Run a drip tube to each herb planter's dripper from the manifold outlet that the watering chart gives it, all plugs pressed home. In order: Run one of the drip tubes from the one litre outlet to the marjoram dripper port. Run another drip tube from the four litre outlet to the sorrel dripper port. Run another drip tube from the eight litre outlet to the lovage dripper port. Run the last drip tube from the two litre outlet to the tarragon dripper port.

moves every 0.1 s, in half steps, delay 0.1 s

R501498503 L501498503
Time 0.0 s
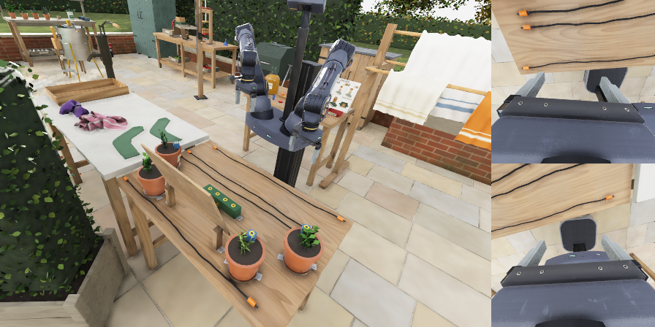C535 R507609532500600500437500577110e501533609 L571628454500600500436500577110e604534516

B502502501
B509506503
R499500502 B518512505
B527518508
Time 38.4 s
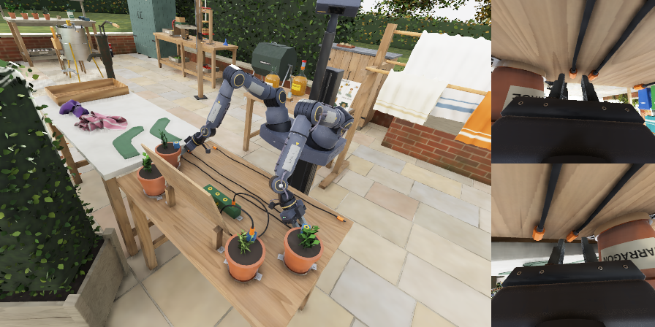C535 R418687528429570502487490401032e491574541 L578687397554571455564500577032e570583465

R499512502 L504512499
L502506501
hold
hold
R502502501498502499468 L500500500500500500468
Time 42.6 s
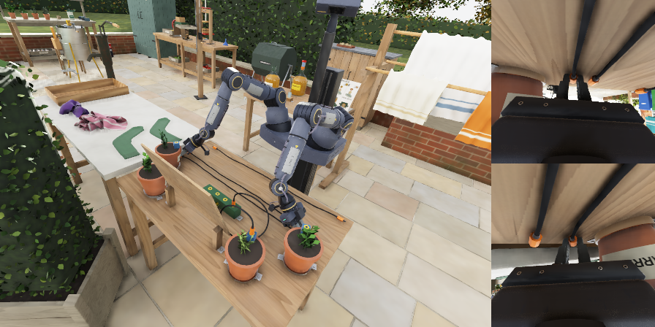C535 R418687528429571502487489401015e491574541 L577687398554571455564500577014e570582466

R528448499491508497500 L482450525501496509500
R533442497484514492500 L474442531503492516500
R533444497481518489500 L470444536503490520500
R527448495477522487500 L466448535506488524500
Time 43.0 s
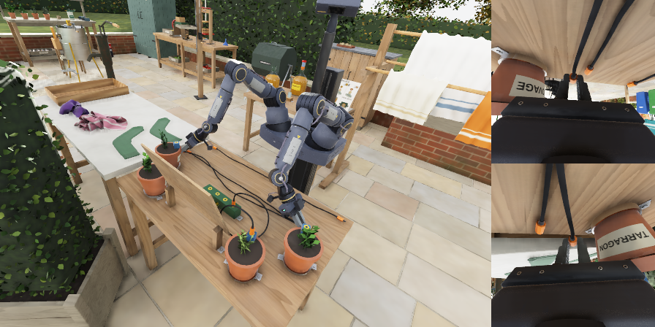C535 R423677528432573501479482404015e496563545 L573677403550576458561504579014e573571469

R525452494473524486500 L466450535508488526500
R525454496473526486500 L466452535507488528500
R525452494471526485500 L464452536505488527500
R525452494471526485500 L464452534505488527500
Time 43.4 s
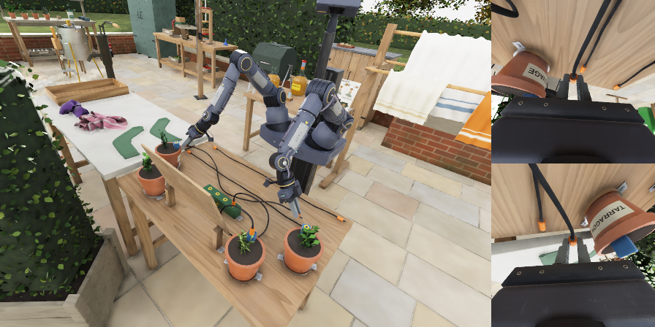C535 R429667526439579498461468414015e500553552 L566667410538586465552511585014e581559472

R525454496473526486500 L467452533507486528500
R525452494473526486500 L466450535507486528500
R525454494473524486500 L466452535508488526500
R524452494471524485500 L462450533507488528500
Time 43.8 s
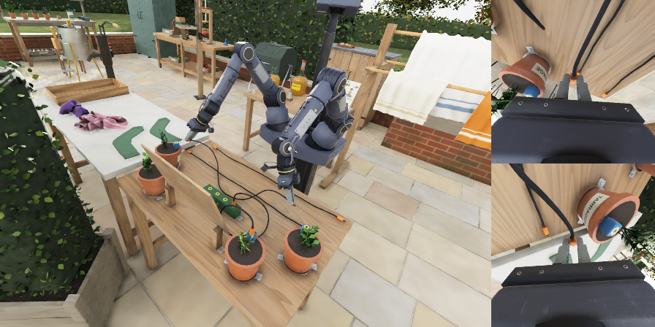C535 R433657525446584492442457431015e502546565 L558657417523593472541517590014e590550474

R524454494473526486500 L462452533507488528500
R520456486473526486500 L461456533505488527500
R513458475473524486500 L453462530505488527500
R502466460471524485500 L443474528507486528500
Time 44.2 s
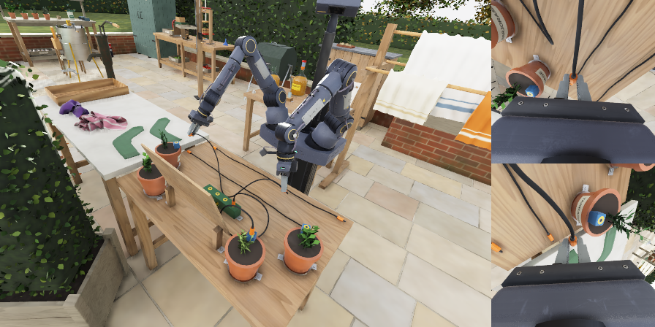C535 R438648522453587484427451452015e503542574 L550647424506597477530520593014e597544477

R493474442471526485500 L433484527507488528500
R485482429473526486500 L425492526507488528500
R482484421472526488500 L418498526507488528500
R479484416471524487500 L415500524507486528500
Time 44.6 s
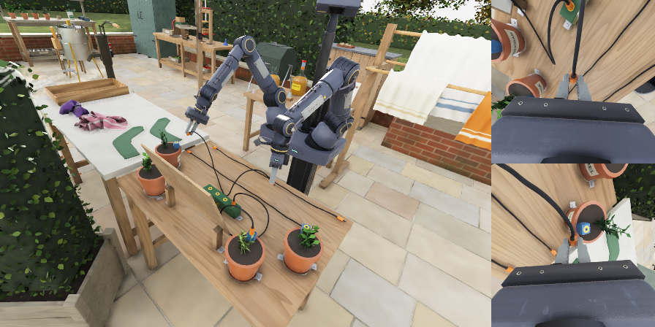C535 R435643510458587475415452477015e500545572 L535645429489598482517520597014e596545477

R478484413471524487500 L415500524505488527500
R477484415471526485500 L415500524504488529500
R477484417471526485500 L415500523504488529500
R477482417471526487500 L415498523506486530500
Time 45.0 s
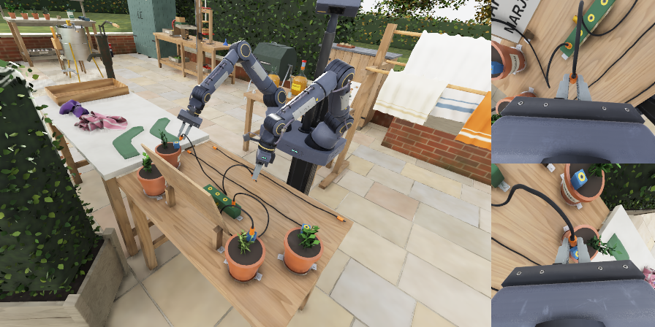C535 R430640492461585465409460502015e495552565 L517645434472595484504518598014e591548476

R476482419472524488500 L417498523507488528500
R479482416472524488500 L417498523505488527500
R479484418471524487500 L419500524505488527500
R479486424471526487500 L424504521504488529500
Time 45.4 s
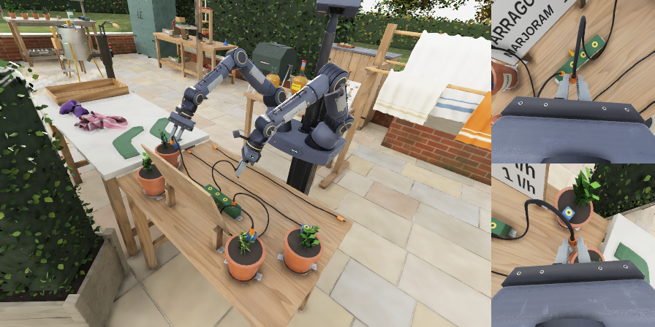C535 R425637474462581456408471526015e492559557 L499645439455588485492513599014e585552476

R478490430472526488500 L430514517506488530500
R482502443472524488500 L445536510507488528500
R486514461474522489500 L465556502506488525500
R489522479476522489500 L482572498504490523500
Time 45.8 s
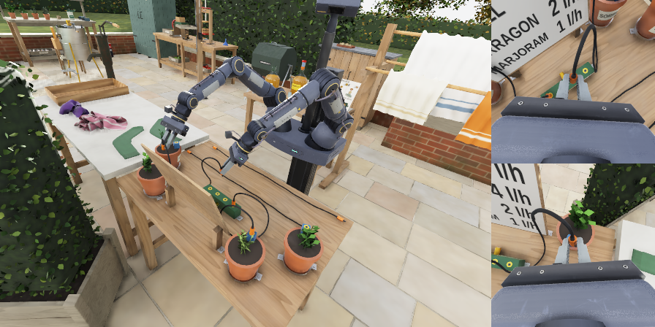C535 R420637461461575447413487547015e489567550 L485651442440578484481506598014e579559473

R493524491480518491500 L493570495503492520500
R497518497486512493500 L502556494503494516500
R500512500491506495500 L503534497501496509500
R502508501496504499500 L503518499501498504500
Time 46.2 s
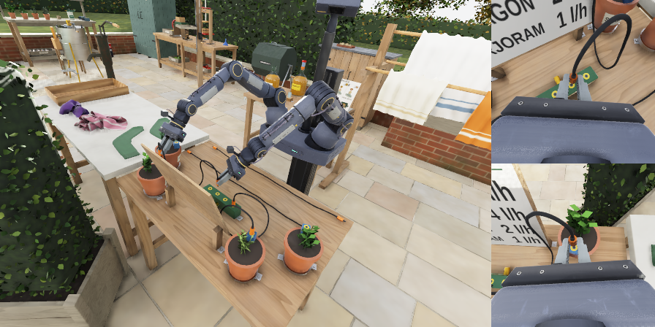C535 R418641459459571442418499557015e488570550 L483663441431571482475500597014e578568466

R501506503 L501512503
R502504501
L502500501
hold
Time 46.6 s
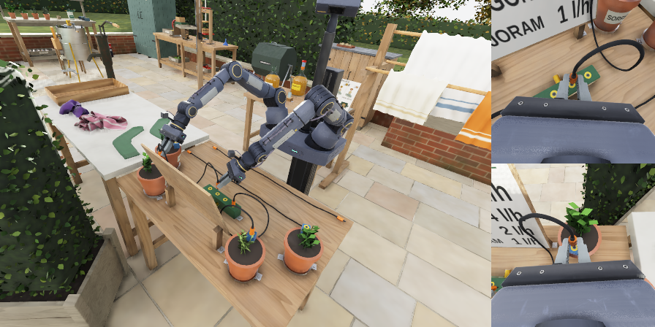C535 R418643459458570442419500558015e488570549 L483666441431570482475500597014e578569466

hold
hold
R504504501 L502506501
R504512501 L502514501
R502522501 L502522501
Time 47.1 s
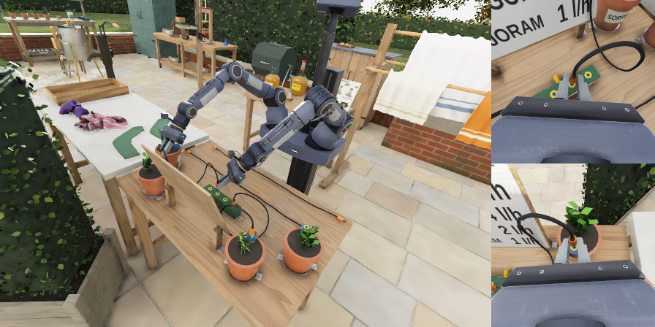C535 R418644459458570442419500558015e488571549 L483668441431570482475500597014e578570465

R501526503 L500524500
R504524501 L500522500
R504518501 L502518501
R502512501 L504512501
